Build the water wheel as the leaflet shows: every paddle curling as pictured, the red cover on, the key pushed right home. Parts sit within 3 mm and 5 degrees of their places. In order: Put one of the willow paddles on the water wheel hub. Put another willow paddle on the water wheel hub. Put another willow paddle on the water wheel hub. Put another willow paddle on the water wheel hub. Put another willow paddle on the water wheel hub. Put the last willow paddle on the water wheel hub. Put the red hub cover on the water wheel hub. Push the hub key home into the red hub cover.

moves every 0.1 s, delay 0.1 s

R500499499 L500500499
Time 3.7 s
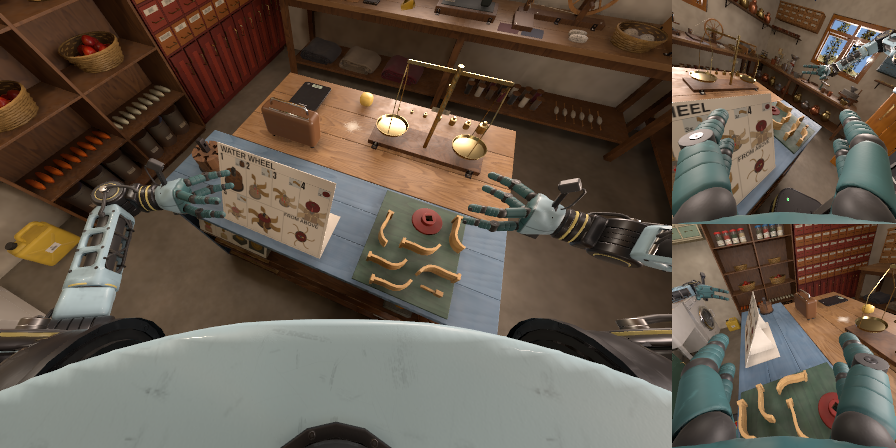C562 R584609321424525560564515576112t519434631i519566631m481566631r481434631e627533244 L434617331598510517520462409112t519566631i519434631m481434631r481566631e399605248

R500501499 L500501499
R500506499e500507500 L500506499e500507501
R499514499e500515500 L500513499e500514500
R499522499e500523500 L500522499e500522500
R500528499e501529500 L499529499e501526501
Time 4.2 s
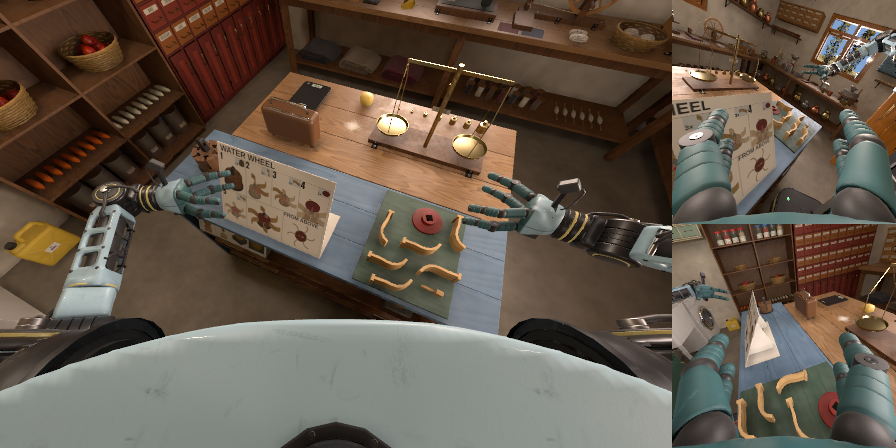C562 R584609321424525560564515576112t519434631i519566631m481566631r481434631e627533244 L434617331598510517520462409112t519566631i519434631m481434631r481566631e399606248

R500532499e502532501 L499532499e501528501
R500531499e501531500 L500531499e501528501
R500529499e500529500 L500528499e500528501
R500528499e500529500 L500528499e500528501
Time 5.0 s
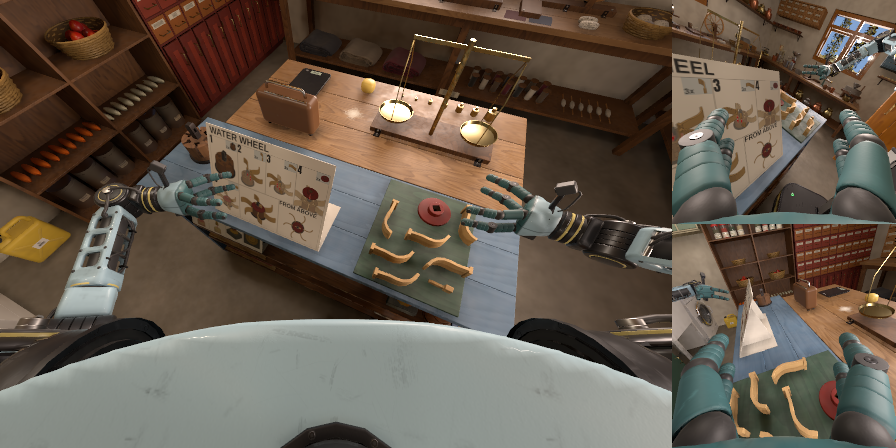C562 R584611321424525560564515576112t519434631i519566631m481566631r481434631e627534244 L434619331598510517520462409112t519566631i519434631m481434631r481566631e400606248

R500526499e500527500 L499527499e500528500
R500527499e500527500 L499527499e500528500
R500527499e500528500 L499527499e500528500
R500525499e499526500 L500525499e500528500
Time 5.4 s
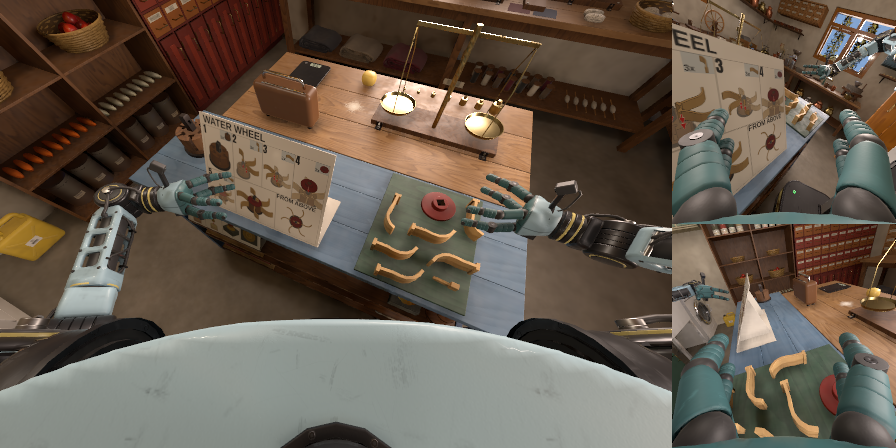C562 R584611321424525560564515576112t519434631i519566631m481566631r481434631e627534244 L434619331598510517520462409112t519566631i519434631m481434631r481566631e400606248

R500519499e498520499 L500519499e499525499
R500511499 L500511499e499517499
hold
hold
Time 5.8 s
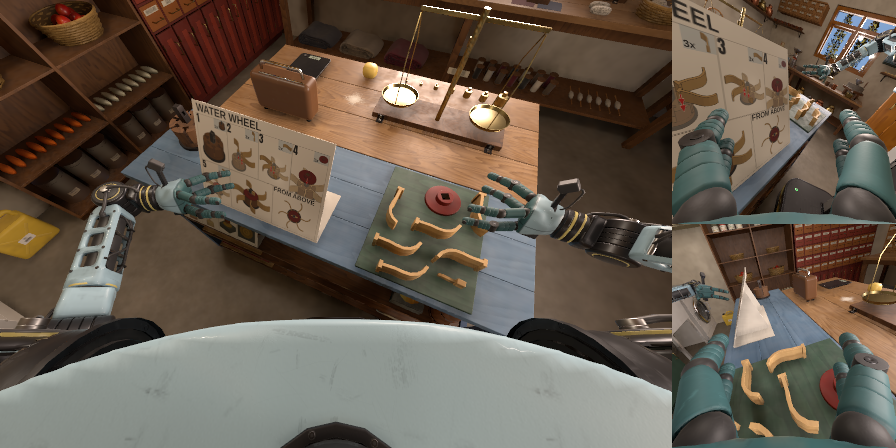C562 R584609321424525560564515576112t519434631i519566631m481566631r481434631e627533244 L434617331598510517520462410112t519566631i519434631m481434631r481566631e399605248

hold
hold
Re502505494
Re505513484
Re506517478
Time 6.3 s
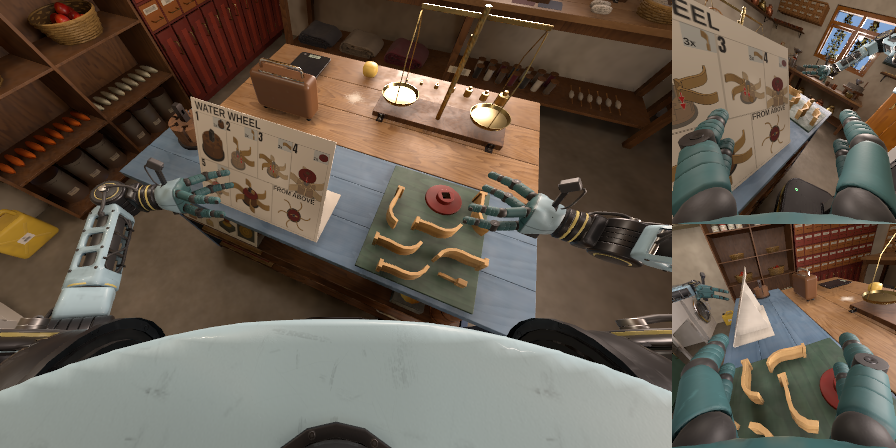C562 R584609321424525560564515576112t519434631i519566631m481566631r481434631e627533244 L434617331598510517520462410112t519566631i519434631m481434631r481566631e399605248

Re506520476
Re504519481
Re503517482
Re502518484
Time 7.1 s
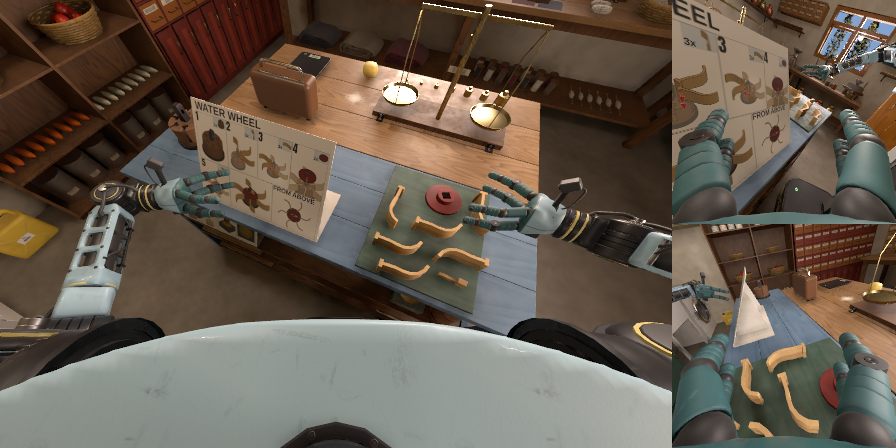C562 R584609321424525560564515575112t519434631i519566631m481566631r481434631e629544231 L434617331598510517520462409112t519566631i519434631m481434631r481566631e399605248

Re500517486
Re500518486
Re499518487
Re498520487 Le500500500
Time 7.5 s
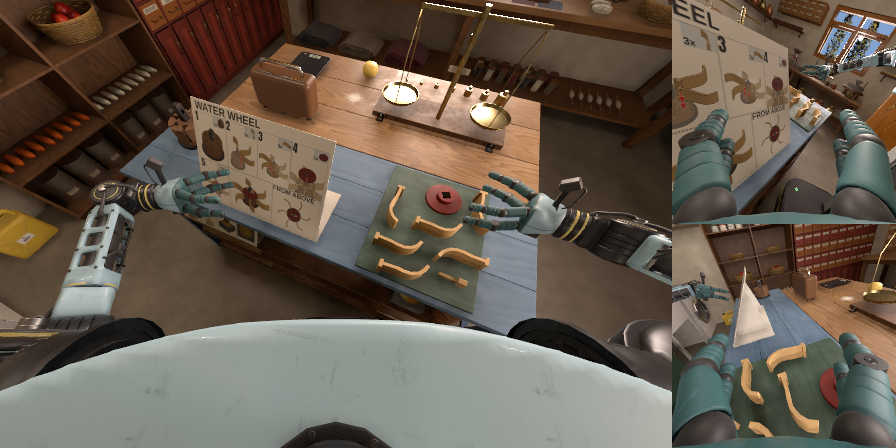C562 R584609321424525560564515575112t519434631i519566631m481566631r481434631e629549227 L434617331598510517520462410112t519566631i519434631m481434631r481566631e399605248

Re496521487
Re496522486
Re495525487
Re494526486
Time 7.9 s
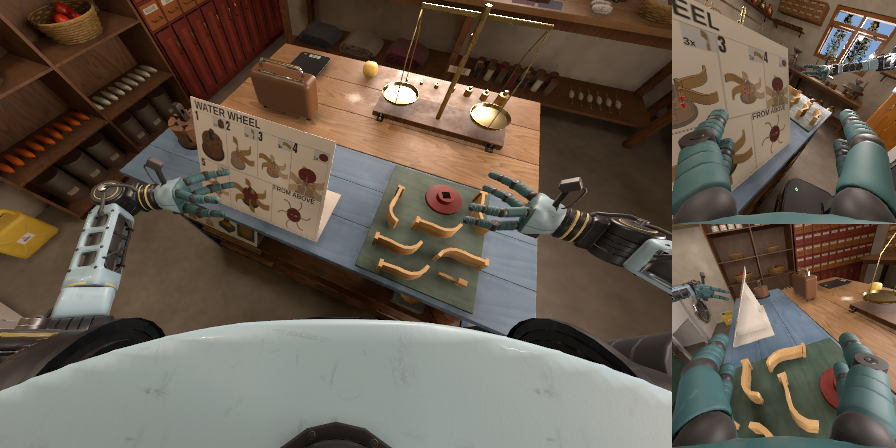C562 R584609321424525560564515575112t519434631i519566631m481566631r481434631e628556222 L434616331598510517520462409112t519566631i519434631m481434631r481566631e399605248

hold
Re496514493
hold
hold
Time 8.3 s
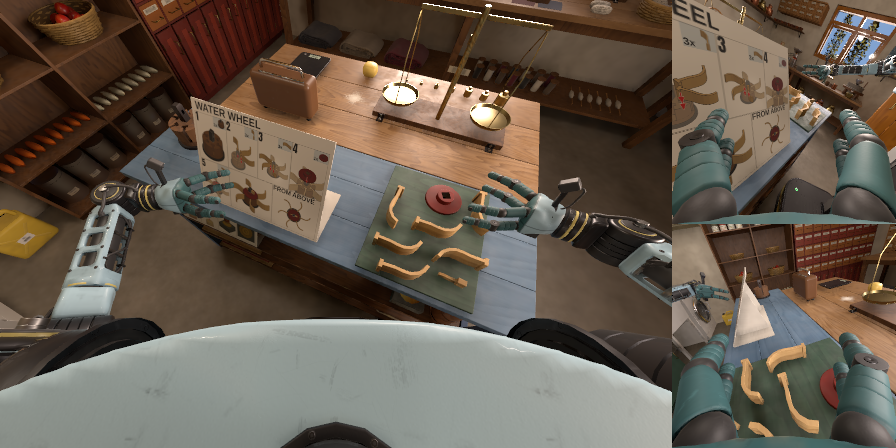C562 R584609321424525560564515576112t519434631i519566631m481566631r481434631e627563219 L434617331598510517520462409112t519566631i519434631m481434631r481566631e399605248

hold
hold
R496497509501497497500t500502500i500498500m500498500r500502500e505494514 L515501494501503504500t500498500i500503500m500503500r500497500
R491496520501494494500t500512500i500488500m500488500r500512500e509488529 L531502488501505508500t500488500i500512500m500512500r500488500
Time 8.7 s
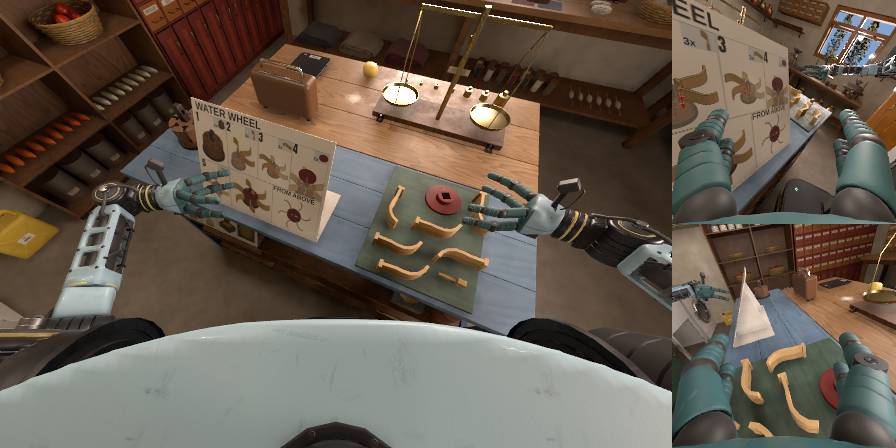C562 R584609321424525560564515576112t519434631i519566631m481566631r481434631e626564218 L434617331598510517520462409112t519566631i519434631m481434631r481566631e399605248

R486494534502491491500e512483548 L549503482502508512500t500488500i500512500m500512500r500488500
R483494542503490489500t500511500i500489500m500489500r500511500e511481557 L560504479503510515500t500489500i500511500m500511500r500489500
R481493545503489488500t500511499i500490499m500490499r500510499 L566504477504512516500t500489500i500511500m500511500r500489500
R480493542503490489500t500511500i500489500m500489500r500511500 L569504475504512517500t500489500i500511500m500511500r500489500
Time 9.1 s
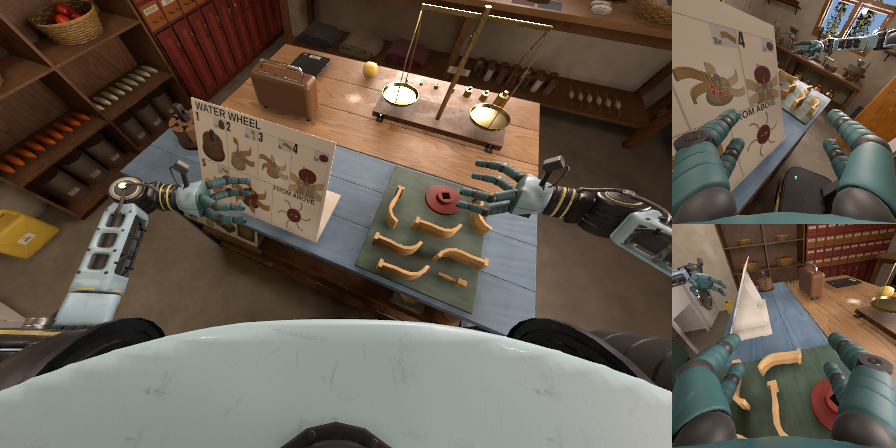C562 R580608332421531552557507582089t519448631i519553632m481553632r481447632e630559231 L449619326597523509516467407089t519552631i519447631m481447631r481553631e399606245

R485494529503493492500t500511500i500489500m500489500r500511500 L569504474505512517500t500489500i500511500m500511500r500489500
R492496515502496495500t500512500i500488500m500488500r500512500 L570504474505512517500t500489500i500511500m500511500r500489500
Rt500512500i500489500m500489500r500511500 L570505474506513517500t500489500i500511500m500511500r500489500
Rt500512500i500489500m500489500r500511500 L570505474506513517500t500488500i500511500m500511500r500489500e515507524
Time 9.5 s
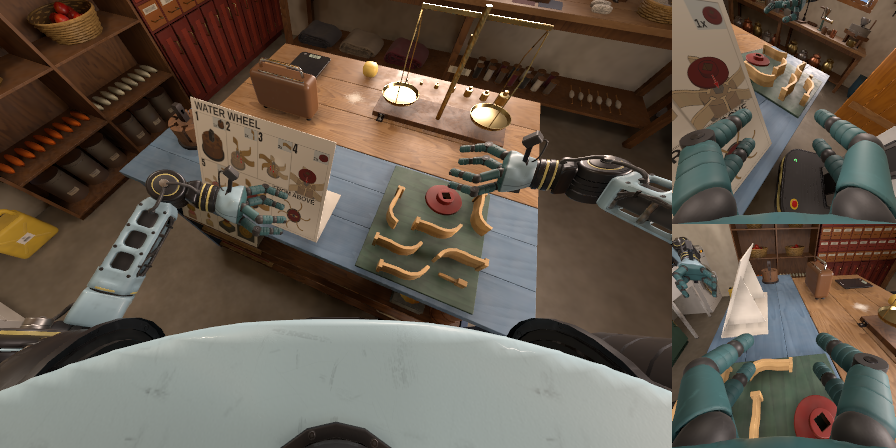C562 R576606341420537546550500587060t519463631i519540631m481540631r481460631e630556245 L472621317591542497509474404061t519538631i519460631m481460631r481540631e400606245

Rt500512500i500488500m500488500r500512500 L570505475507512517500t500488500i500512500m500512500r500488500e521509529
Rt500512500i500488500m500488500r500512500 L570506475507512517500t500487500i500512500m500512500r500488500e527511533
Rt500506500i500488500m500488500r500512500 L570506475508512516500t500494500i500512500m500512500r500488500e533511536
Rt500504500i500494500m500494500r500506500 L570507475508512516500t500495499i500506499m500506499r500494499e541510538
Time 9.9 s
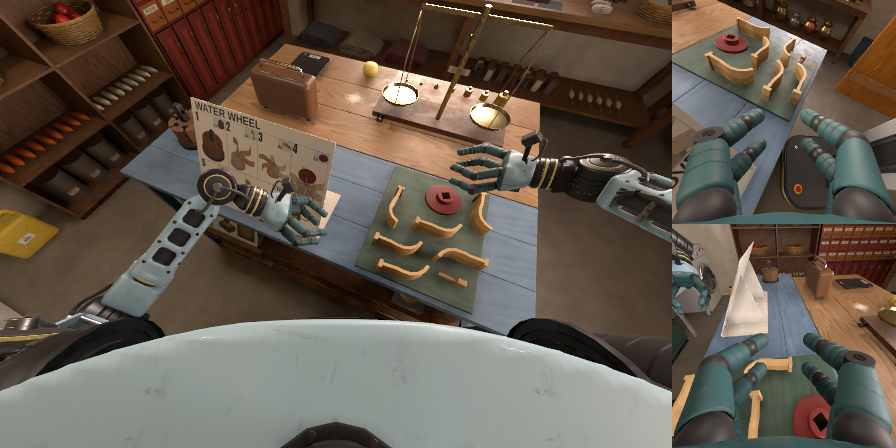C562 R576606341420538546550500587032t519478631i519526632m481526632r481474632e630556245 L495624309580559489500482402033t519522632i519474632m481474632r481526632e406609254

Ri500498499m500498499r500502499 L570507475508512516500e548509539
Rt500505499i500494498m500494498r500506498 L570508475509512516500t500494499i500506498m500506498r500494498e554506539
Rt500501500i500498500m500498500r500502500 L570509475509512516500t500501500i500501500m500501500r500499500e559503537
L569510474510512516500t500498499i500506499m500506499r500494499e564499534
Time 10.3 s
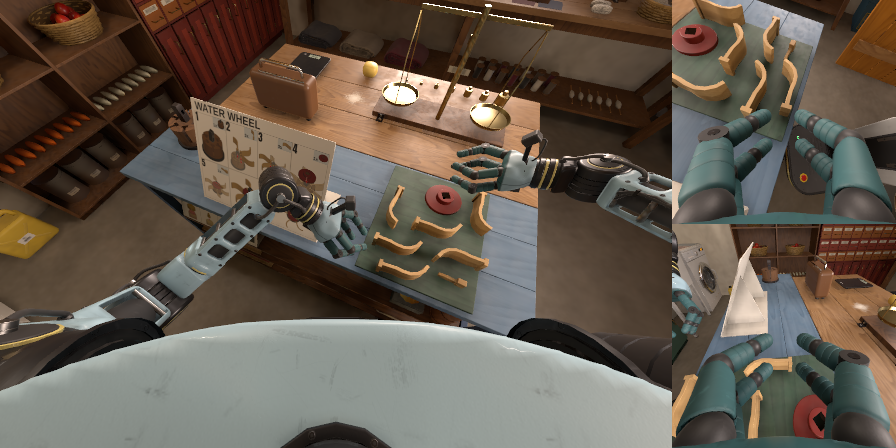C562 R576606341420537547550500586021t519482631i519520630m481520630r481480630e630556245 L517627302567573484488489401021t519518631i519480630m481480630r481520630e420612266

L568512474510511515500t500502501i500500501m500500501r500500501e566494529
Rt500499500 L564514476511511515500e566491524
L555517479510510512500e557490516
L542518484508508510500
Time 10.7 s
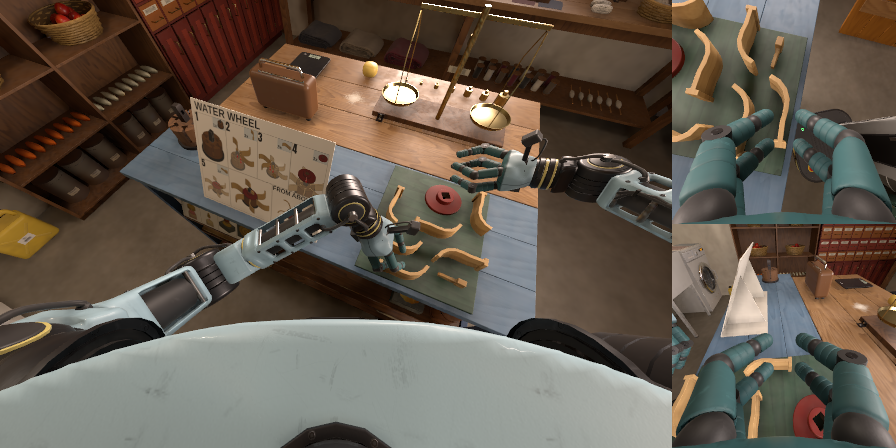C562 R576606341420537547550500587023t519481631i519520631m481520631r481480631e629556245 L539632294551585485477496403022t519519631i519481631m481481631r481519631e441611276

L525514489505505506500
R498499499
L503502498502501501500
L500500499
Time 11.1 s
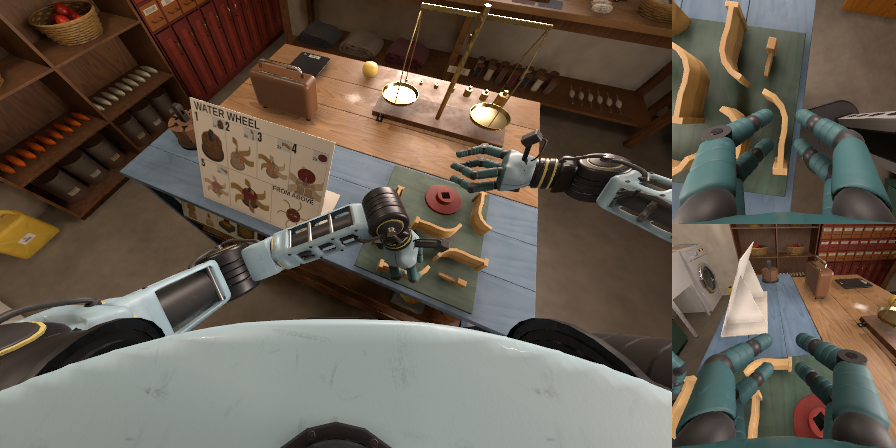C562 R575606341420537547550500587023t519481631i519520631m481520631r481480631e629556245 L547636291543589487471500404023t519520631i519481631m481481631r481519631e452609279

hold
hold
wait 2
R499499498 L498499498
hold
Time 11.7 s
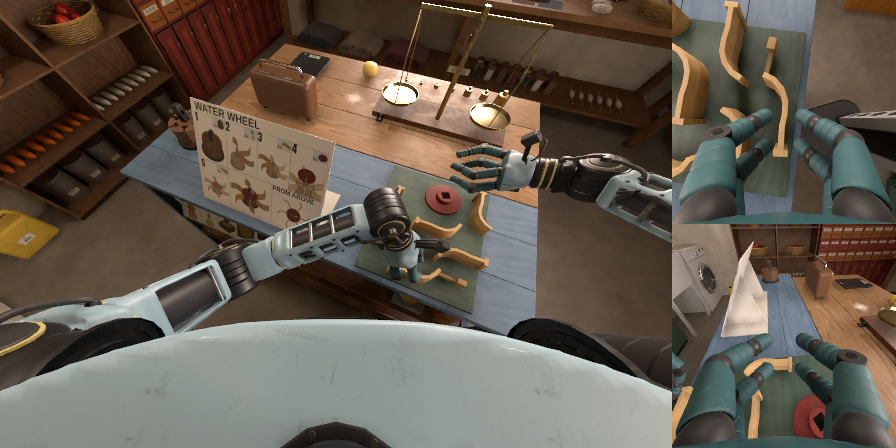C562 R575606341420537547550500587023t519481631i519520631m481520631r481480631e629556245 L547636291543589487471500404023t519520631i519481631m481481631r481519631e452609279

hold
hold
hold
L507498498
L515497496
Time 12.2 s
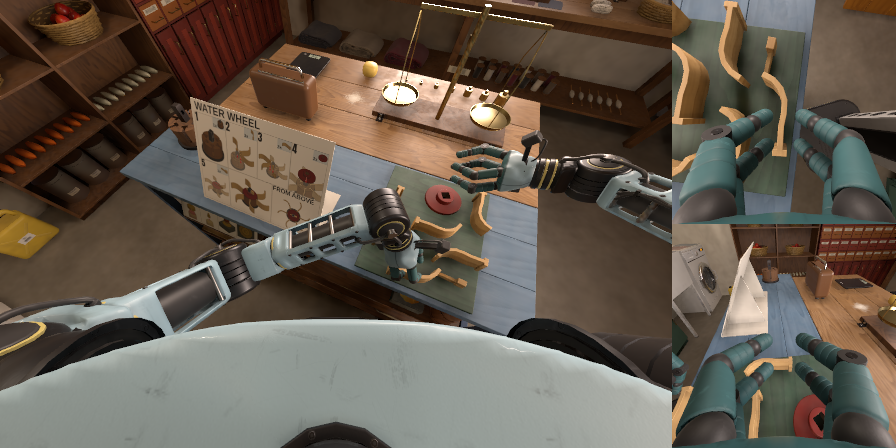C562 R575606341420537547550500587023t519481631i519520631m481520631r481480631e629556245 L547636290543589487471500404023t519520631i519481631m481481631r481519631e452609279

L521498495
R499499499 L520500495500500499500
L514500496
L506500497
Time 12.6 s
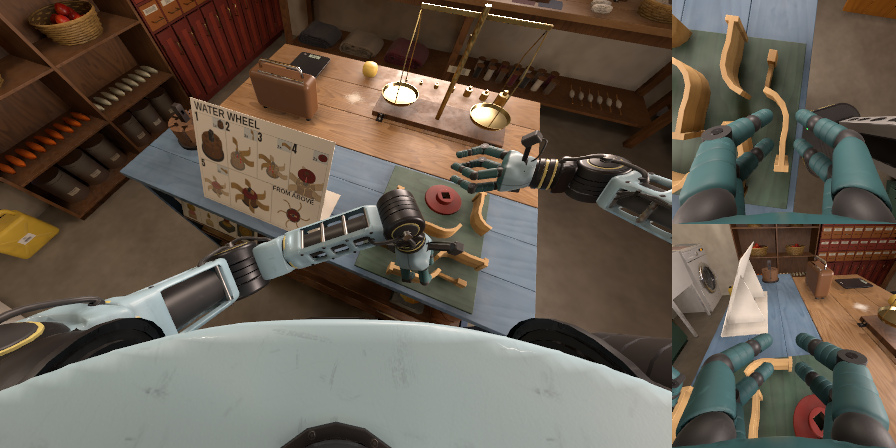C562 R575606341420537547550500586023t519481631i519520631m481520631r481480631e629556245 L553636289543589487471500404023t519520631i519481631m481481631r481519631e457607279

hold
hold
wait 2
L499515499e500504494
L499529499e498507491
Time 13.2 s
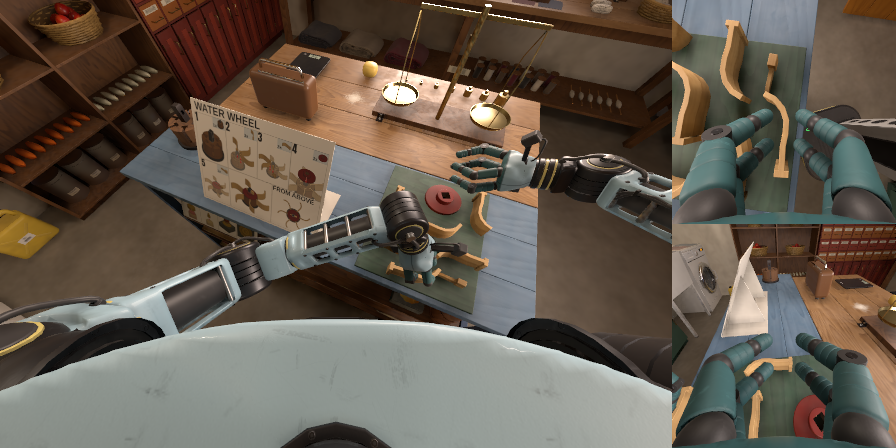C562 R575606341420537547550500587023t519481631i519520631m481520631r481480631e629556245 L554636289544589487471500404023t519520631i519481631m481481631r481519631e458607279

L499538499e497508490
L499537499e498507492
L499530499e498505493
L499523499
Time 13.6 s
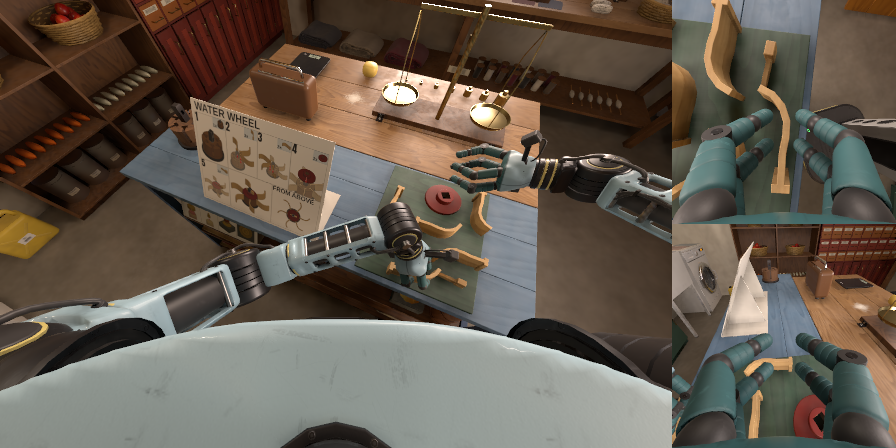C562 R575606341420537547550500587023t519481631i519520631m481520631r481480631e629556245 L555646289544589487471500404023t519520631i519481631m481481631r481519631e458609276

L498513499
hold
hold
Lt500494500i500505500m500505500r500495500
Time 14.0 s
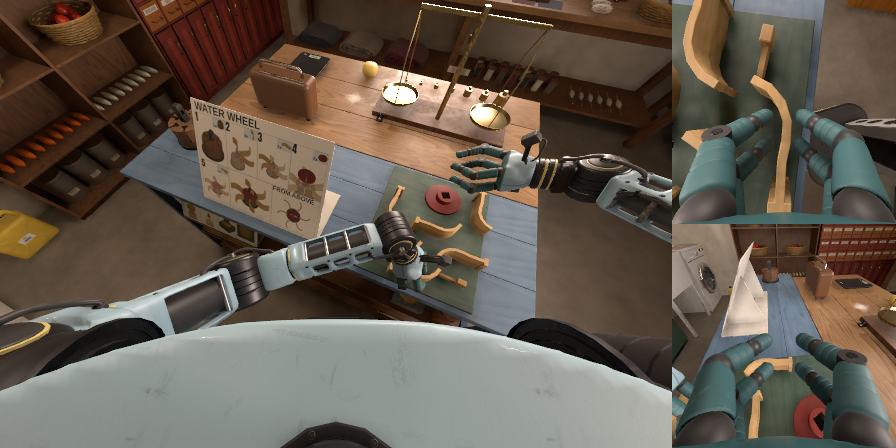C562 R575606341420537547550500587023t519481631i519520631m481520631r481480631e629556245 L554652289544589487471500404023t519520631i519481631m481481631r481519631e457610275

hold
Lt500494500i500505500m500505500r500495500
Lt500494500i500505500m500505500r500495500
Lt500494500i500505500m500505500r500495500
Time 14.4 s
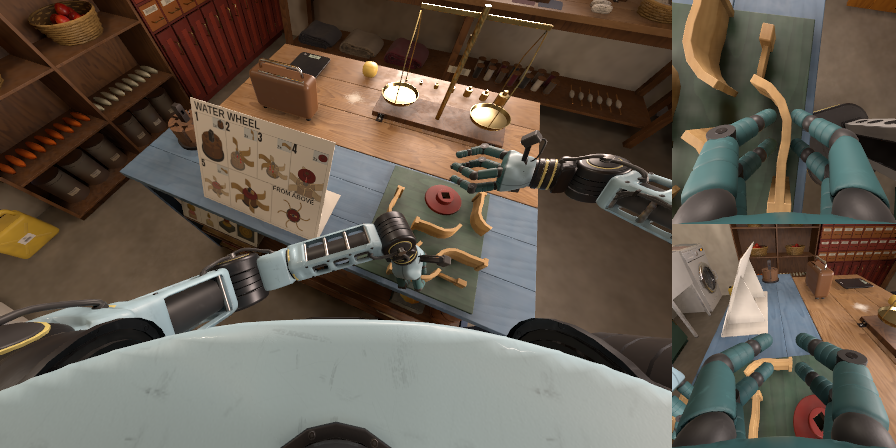C562 R575606341420537547550500587023t519481631i519520631m481520631r481480631e629556245 L554652289544589487471500404013t519514632i519485631m481485631r481515631e457610275

Lt500494500i500505500m500505500r500495500
Lt500499499i500501500m500500499r500495500
Lt500493497i500508497m500507497r500494497
Lt500485492i500521489m500521490r500481490
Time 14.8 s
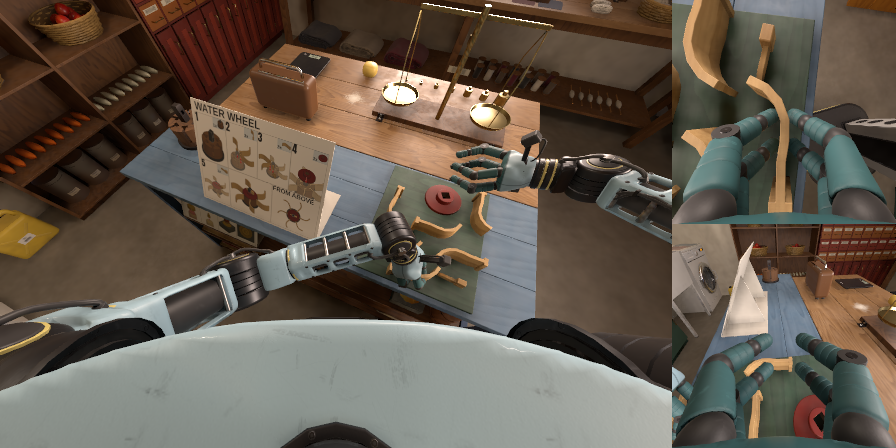C562 R575606341420537547550500587023t519481631i519520631m481520631r481480631e629556245 L554652289544589487471501404007t519511632i519487632m481488632r481511632e457610275

L500500499t500477487i500533480m500533480r500471481
Lt500475485i500536476m500535476r500468478
Lt500476486i500535477m500535477
Lr500469479
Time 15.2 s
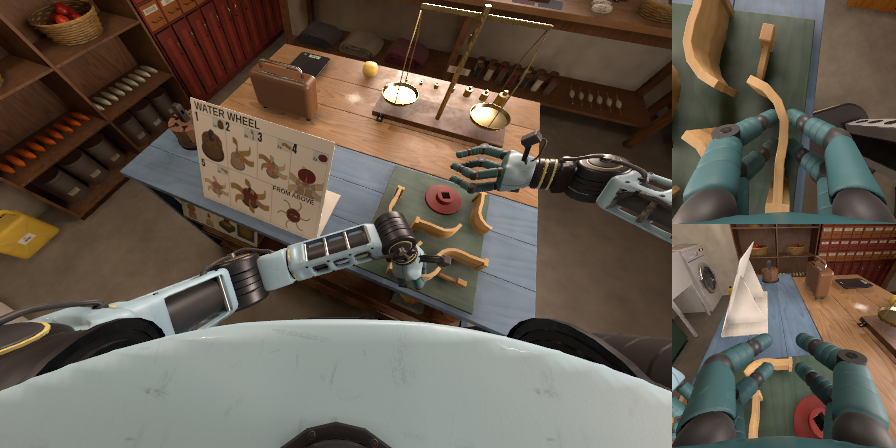C562 R575606341420537547550500587023t519481631i519520631m481520631r481480631e629556245 L555652289544589487471501404003t519508631i519489631m481489631r481508630e457610275

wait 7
R505499497500500499500 L499493500
R512499496499500498500 L499486500
R517499496499499497500 L499481499
R519499495499499496500 L499479499
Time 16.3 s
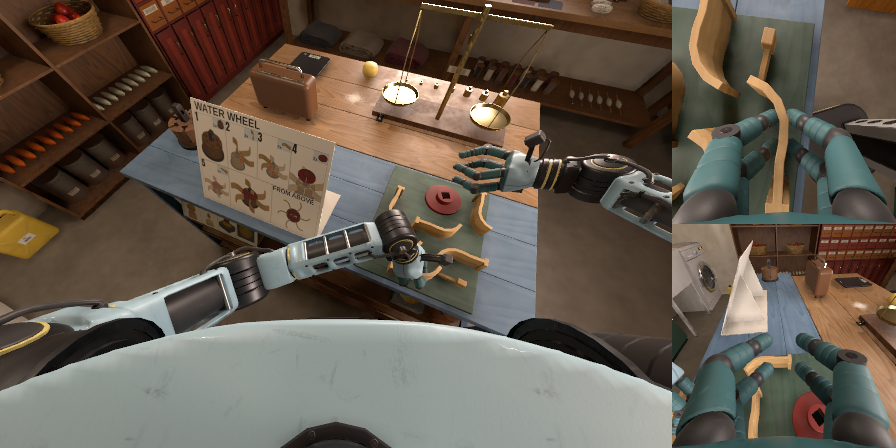C562 R578606340420539546550500587023t519481631i519520631m481520631r481480631e629556244 L555650289544589487471501404003t519508631i519489631m481489631r481508630e457610275

R522500494499499495500e501499495 L497477500500499500500
R526501491498499494500e501492495 L494474503500498500500e500497504
R529501489498498493500e500488496 L490471505500496499500e496499504
R532502487497498492500 L488470506499495498500e494500504
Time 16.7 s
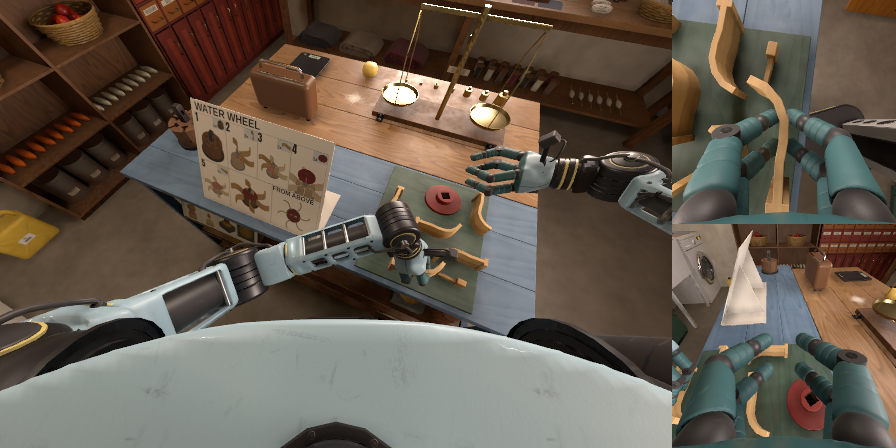C562 R585607339422543545549498587023t519481631i519520631m481520631r481480631e629556242 L554642290544589488472501404003t519508631i519489631m481489631r481508630e457609277

R538503479496497489500 L482466511499493497500e488499506
R543507467495496486500 L473461517499490497500e481499506
R535513456494496484500 L463457524499488496500t499477487e475499507
R518521446492496482500 L457455527499487495500e471499506
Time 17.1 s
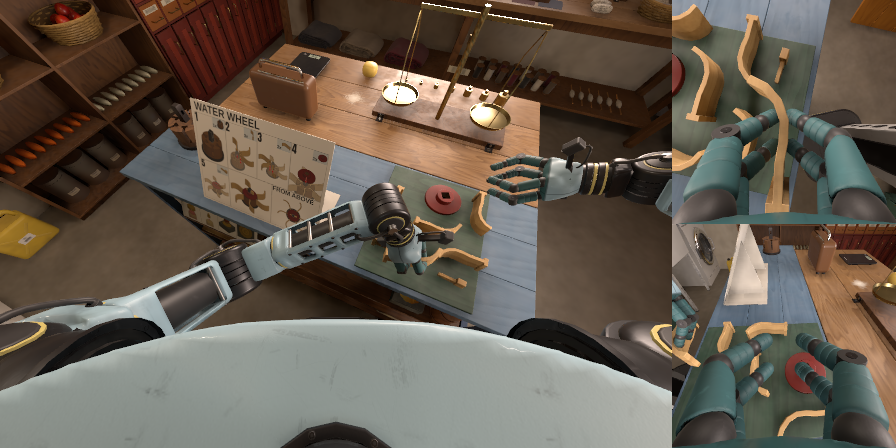C562 R597609331426554541546497589023t519481631i519520631m481520631r481480631e629551239 L547631294548587491481501402003t519508631i519489631m481489631r481508630e453609278

R498528443491496481500 L454456529499486495500e471498506
R481533445490496480500e492461487 L453457530499485495500e472496505
R471537453489495479500e490453509 L454459530499486496500e474495505
R467541461488495479500e486448535 L456461529500486496500e477495505
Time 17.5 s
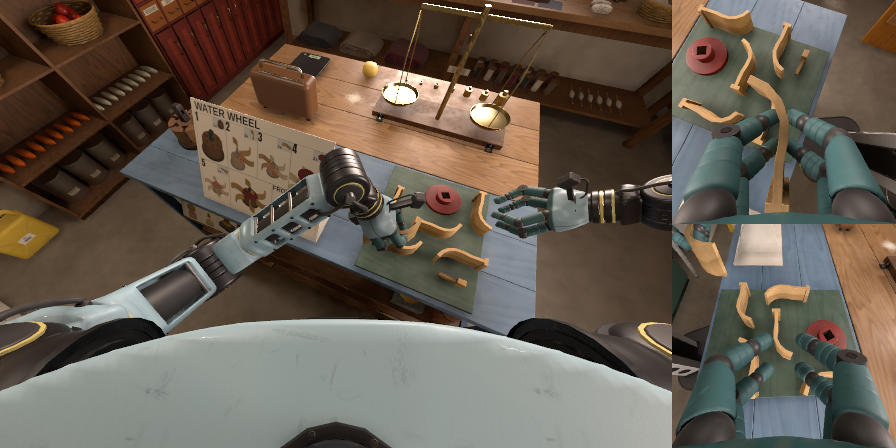C562 R598619314438572532542496590023t519481631i519520631m481520631r481480631e628541231 L533616304554584498497500400003t519508631i519489631m481489631r481508630e443609280

R469542471488494481500e484454555 L465469523500489497500
R476542480489495483500e482467565 L478481515
R484533488492495488500e484481557 L490491506
R491521493495497493500e490491536
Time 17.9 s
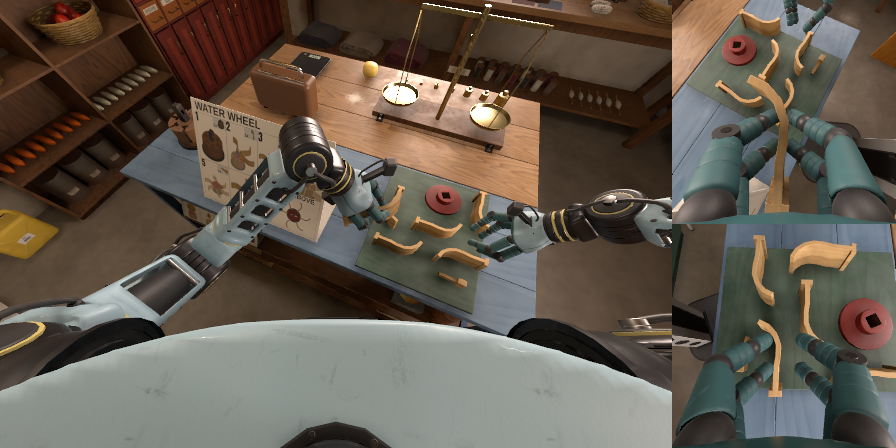C562 R590632305454587519537499593023t519480631i519520631m481520631r481480631e624526244 L523607311557582504508500400003t519508631i519489631m481489631r481508630e437607281

hold
hold
hold
hold
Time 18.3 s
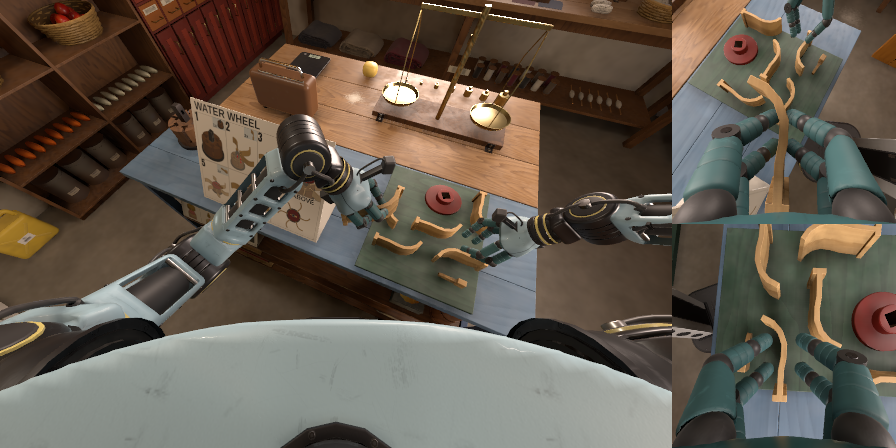C562 R588636304457589516535500594023t519480631i519520631m481520631r481480631e621523253 L523606311557582505509500400003t519508631i519489631m481489631r481508630e436607282

R499514499e502509510
R499528499e503519519
R499538498e505526522
R500537499e504526520
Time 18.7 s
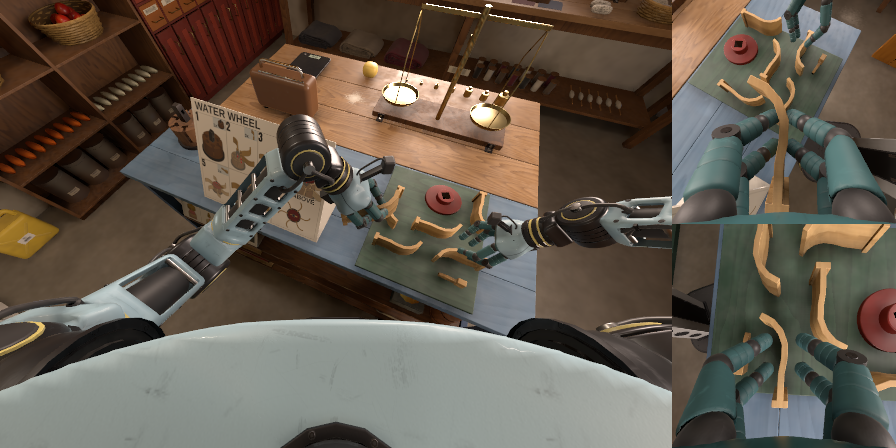C562 R588641304457589516535500594023t519480631i519520631m481520631r481480631e622526256 L523607311557582505509500400003t519508631i519489631m481489631r481508630e437607282

R500530498501501499500
R500522498
Li501535476m501535476r501469479
R499505499
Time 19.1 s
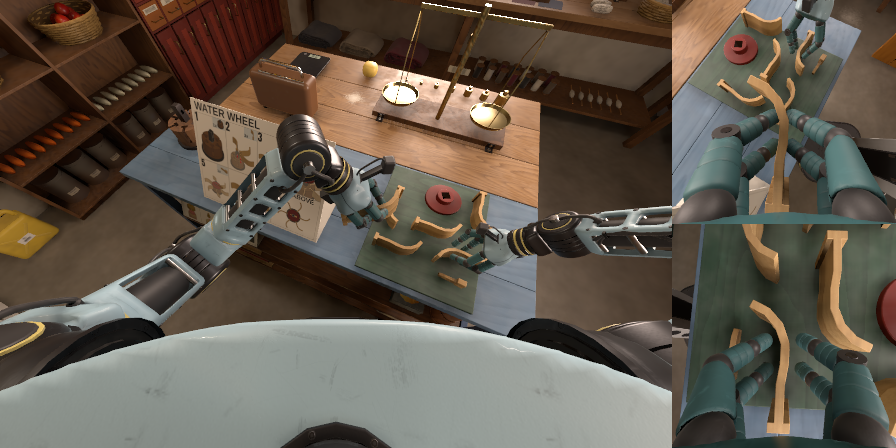C562 R588651304457589516535500594023t519480631i519520631m481520631r481480631e623534261 L523606311557582505509500400003t519508631i519489631m481489631r481508630e436607281

hold
R499500500500500500500t500505500i500494500m500494500r500506500
hold
Rt500505500i500494500m500494500r500506500
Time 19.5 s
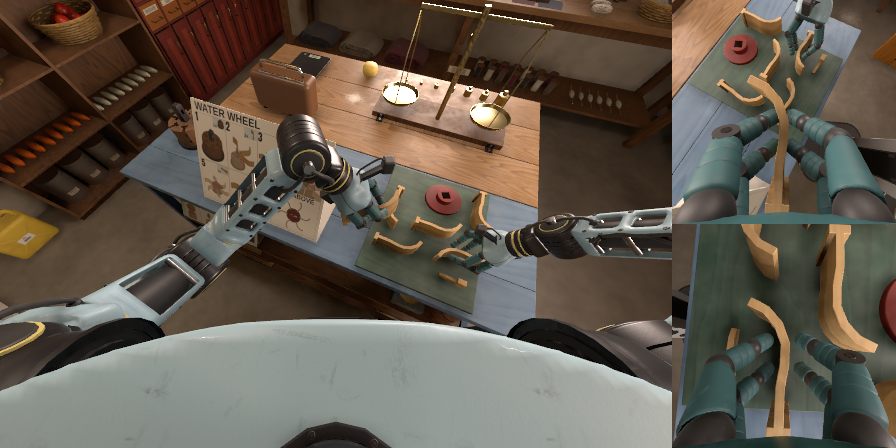C562 R588652304458589516535500594018t519483631i519517631m481517631r481483631e623535262 L523607311557582505509500400003t519509631i519489631m481489631r481508630e436607282

Rt500505500i500494500m500494500r500506500
Rt500505500i500494500m500494500r500506500
Rt500505500i500494500m500494500r500506500
Rt500501499i500498499m500499499r500502499
